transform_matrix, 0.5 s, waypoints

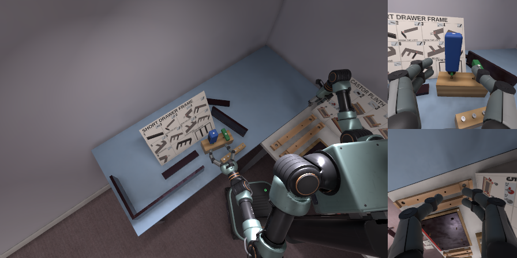R 541 -244 187, -4 -3 -100, 27 -96 2, 36, tips 0 -27 145, 12 26 147, -12 26 147. L 312 365 176, 94 29 -15, 30 -95 0, 74, tips 0 46 145, 12 -45 146, -12 -45 147. Base. Camera -9 544 1195, 41 -5 -91, -10 -100 1
right matrix: 0.962 0.271 -0.035 0.541 0.271 -0.962 -0.027 -0.244 -0.041 0.017 -0.999 0.187; gripper: 0.036; thumb: 0.000 -0.027 0.145; index: 0.012 0.026 0.147; middle: -0.012 0.026 0.147
left matrix: 0.147 0.298 0.943 0.312 0.046 -0.955 0.294 0.365 0.988 0.000 -0.154 0.176; gripper: 0.074; thumb: 0.000 0.046 0.145; index: 0.012 -0.045 0.146; middle: -0.012 -0.045 0.147
base: 0.000 0.000 0.000

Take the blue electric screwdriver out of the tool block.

right matrix: 0.962 0.271 -0.035 0.541 0.270 -0.962 -0.028 -0.244 -0.041 0.017 -0.999 0.187; index: 0.012 0.025 0.147
left matrix: 0.198 0.292 0.936 0.386 0.068 -0.956 0.284 0.388 0.978 0.008 -0.209 0.166
